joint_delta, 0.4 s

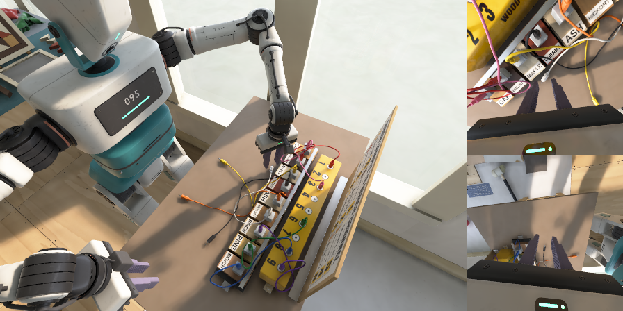R joints 99 76 -90 116 105 -85 -35, 400 -296 171, 7 25 -96, -97 26 0, 33. L joints 103 40 -120 96 100 -71 -163, 469 225 43, -5 3 -100, -57 -82 1, 35. Torso joints 341. Base. Camera 655 -271 788, -35 49 -80, 84 53 -4

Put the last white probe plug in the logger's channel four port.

L467501492502471528510500 B500500500
